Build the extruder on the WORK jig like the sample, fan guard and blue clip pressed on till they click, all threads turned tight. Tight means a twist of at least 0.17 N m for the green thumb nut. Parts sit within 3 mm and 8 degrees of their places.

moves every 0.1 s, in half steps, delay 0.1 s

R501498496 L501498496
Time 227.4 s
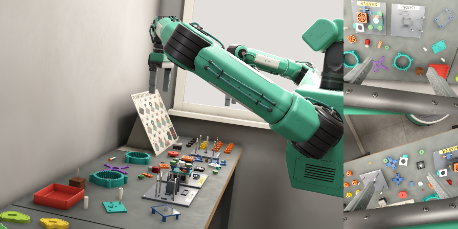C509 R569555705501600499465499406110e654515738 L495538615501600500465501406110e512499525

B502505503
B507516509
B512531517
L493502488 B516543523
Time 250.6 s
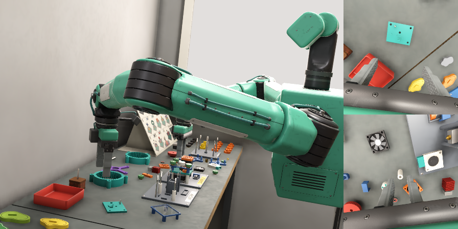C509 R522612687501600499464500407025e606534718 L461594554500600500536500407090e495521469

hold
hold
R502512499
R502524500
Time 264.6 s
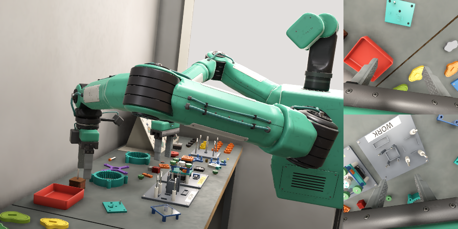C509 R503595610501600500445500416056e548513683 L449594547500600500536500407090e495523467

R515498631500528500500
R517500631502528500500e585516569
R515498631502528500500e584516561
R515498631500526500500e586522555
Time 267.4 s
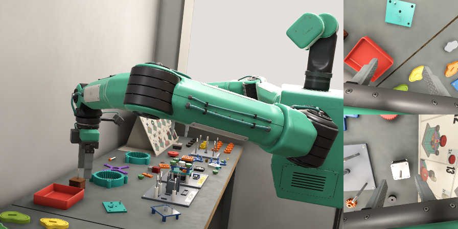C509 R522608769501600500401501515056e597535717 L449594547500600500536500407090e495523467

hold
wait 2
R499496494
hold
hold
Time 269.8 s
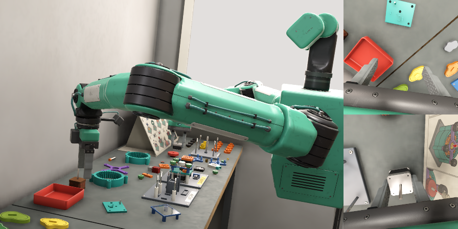C509 R522622768501600500401501515041e595540717 L449594547500600500536500407090e495523467

hold
R502496499500500500492
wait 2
R501470496
R501440494e502474499
R500412482
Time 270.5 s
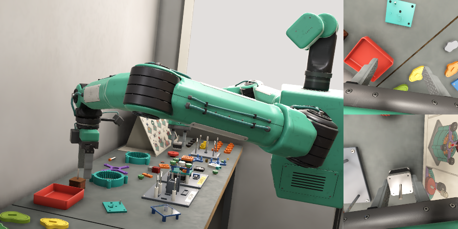C509 R522619768501600499401501515041e595540717 L449594547500600500536500407090e495523467

R502400464
R500404438500502500500e542478504
R499420416
R497442399500502500500
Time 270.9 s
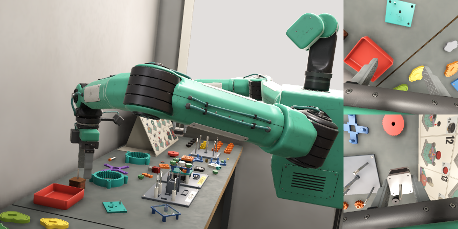C509 R522600759500600500401500516041e603533718 L449594547500600500536500407090e495523467

R496456386500502500500
R496470378
R495480373498502500500
R494490369
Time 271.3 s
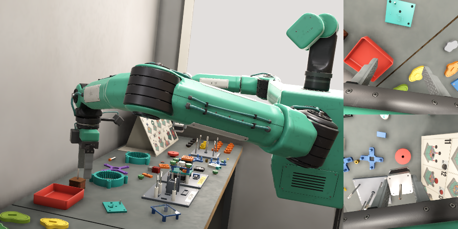C509 R520592735500600500401500517041e611532718 L449594547500600500536500407090e495523467

R494496365498502500500e488488497
R494498365e481482495
R494496365498502500500
R494498365
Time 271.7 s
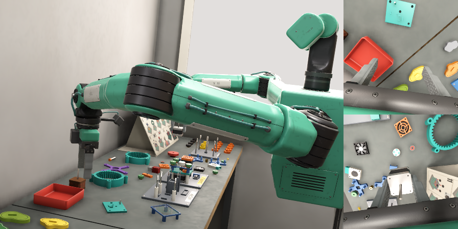C509 R518591708500600500402500518041e610530718 L449594547500600500536500407090e495523467

R494500365500502500500
R492500365500504500500e442476486
R494500365e433470480
R494498365498502500500e427470477
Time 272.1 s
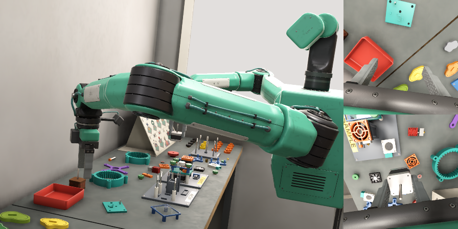C509 R516591680500600501402500521041e602527717 L449594547500600500536500407090e495523467

R494498365e420474471
R494498365498502500500e416472466
R494500365e408472456
R494498365498502500500e405472449
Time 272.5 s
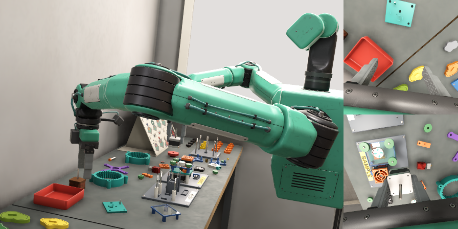C509 R514591652500600500402500522041e586520711 L449594547500600500536500407090e495523467

R494498367e403476440
R494498367498502500500e401480432
R494500367e403480424
R494500367500502500500e405480416
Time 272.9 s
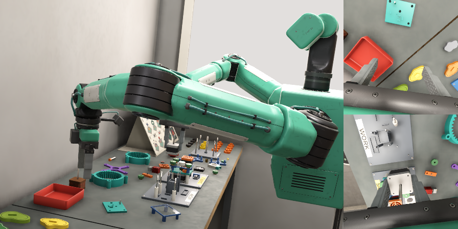C509 R512591624501600500403501523041e566514699 L449594547500600500536500407090e495523467

R494502369500504502500e410484409
R495512380e420496414
R497528397e430510422
R499548434e447524445
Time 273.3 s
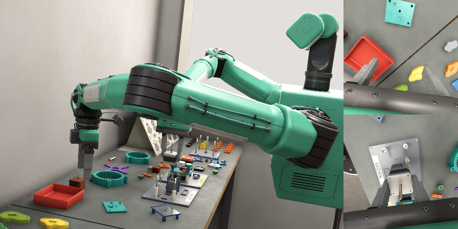C509 R510593598500600501403500525041e548510681 L449594546500600500536500407090e495523467

R499564469e464536469
R500570492e476542488
R500568498498500500500e481542494
R502554500e485532492
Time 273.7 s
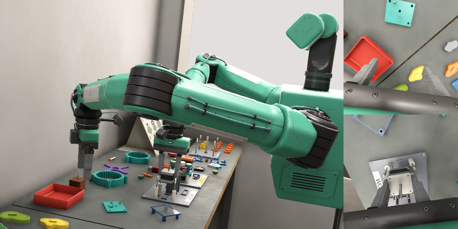C509 R509607592500600500403500525041e539516672 L449594547500600500536500407090e495523467

R502540500
R502524500
R502514500
R502508500
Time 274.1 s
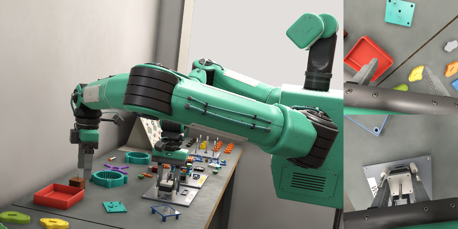C509 R509615592500600500403500525041e537522671 L449594546500600500536500407090e495523467

R502504500
hold
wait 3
R504498501
R505500503
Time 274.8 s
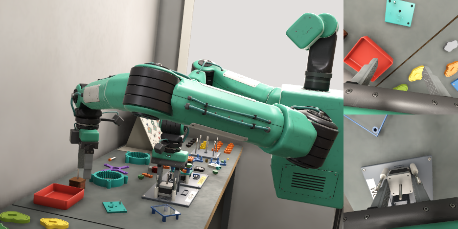C509 R509616592500600500403501525041e536523671 L449594546500600500536500407090e495523467

hold
hold
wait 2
R500498500
R500502500
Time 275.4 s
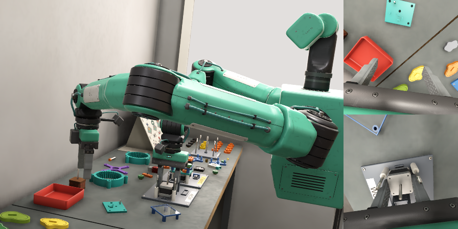C509 R509617592500600500403501525041e536523672 L449594546500600500536500407090e495523467

R502506500
R502508500
R502508500
R502504500
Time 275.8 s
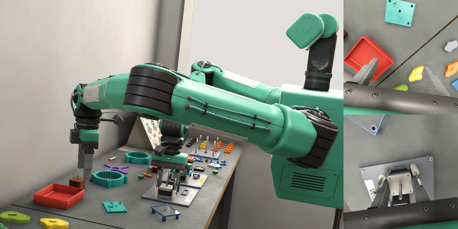C509 R509619592501600500403501525041e536524671 L449594546500600500536500407090e495523467

R502500500
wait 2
R502500500500500500510
R502500500500500500505
hold
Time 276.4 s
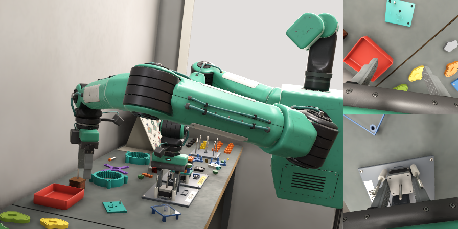C509 R509619592500600500403500525043e536525671 L449594546500600500536500407090e495523467

hold
R502492500
R504470501
R504442501 L504492501
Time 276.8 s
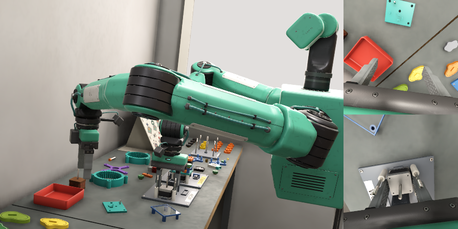C509 R509619592501600500403501525046e536524671 L449594546500600500536500407090e495523467

R504418501 L513474507
R505404505500502500484e525448514 L527462517
R513402524500506500500e537446525 L557472536
R521408542500510500500e551454545 L580494552
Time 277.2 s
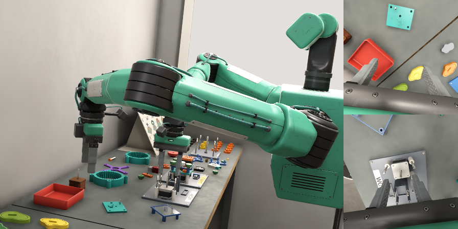C509 R510601593500600500403500526034e540516674 L452589549500600500536500407090e496521467

R533428569500518500500e566468562 L582524554
R543448590500524500500e581480576 L569550547
R548468604500526500500e593494585 L548568532
R550480610500528498500e601508587 L530574519
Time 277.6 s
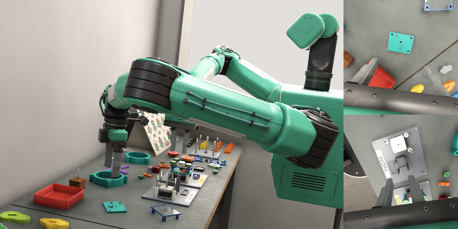C509 R517587608500600499408500539030e554508686 L468596559500600500536500407090e495521472

R552490613500530498500e608518585 L517572508
R553498615500530498500e615528580 L510562502
R555500616502530500500e621536571 L506544501
R557500616502530500500e629544565 L502526499
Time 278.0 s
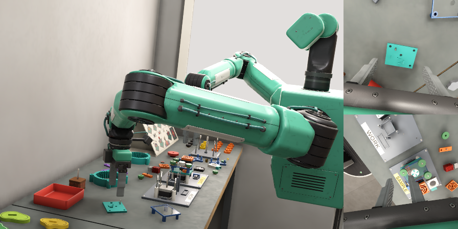C509 R528585632500600499418501558030e578511704 L471611561500600500536499407090e492527475

R555500616502530499500e627554554 L502510499
R553500615500530498500e628560542
R553500617500530498500 L500500498500502500500
R553498617502530500500
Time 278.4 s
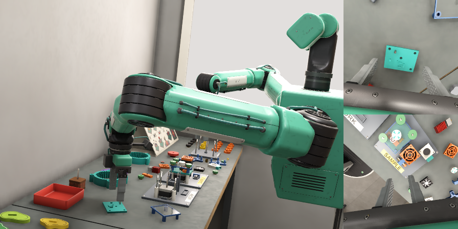C509 R540585657500600498433501574030e607522716 L471613561500600500536500407090e492529475

R553500617502530499500
R553498615502530499500
R553498617502530499500
R553498617502530499500
